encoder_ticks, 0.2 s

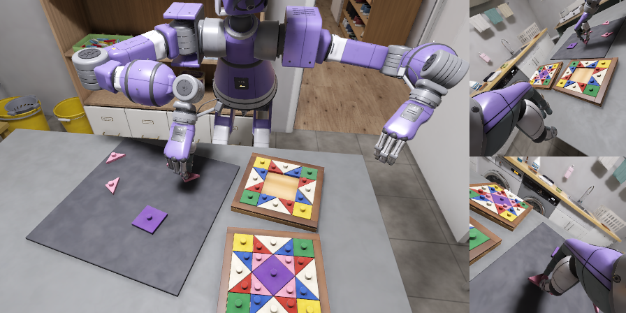R joints 119 43 -91 126 51 -90 92, 495 -106 67, 0 0 -100, 99 -15 0, 3, tips 15 33 125, 16 58 125, 7 44 68, -10 41 60. L joints 32 82 19 102 104 -79 -29, 446 404 150, 0 0 -100, -76 65 0, 25, tips 15 -27 124, 21 -67 125, 4 -67 125, -12 -67 122. Torso joints 366. Base. Camera 1040 86 638, -74 -8 -67, -11 99 1
3406,2541,1009,3481,2626,1023,3092,3,15,33,125,16,58,125,7,44,68,-10,41,60,2409,2976,2268,3214,3229,1154,1722,25,15,-27,124,21,-67,125,4,-67,125,-12,-67,122,366,0,0,2048

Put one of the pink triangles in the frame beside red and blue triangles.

3404,2457,1011,3443,2624,1046,3064,0,15,38,123,17,52,124,7,44,68,-10,41,60,2409,2976,2269,3214,3229,1153,1722,25,15,-27,124,21,-67,125,4,-66,125,-12,-67,122,366,0,0,2048
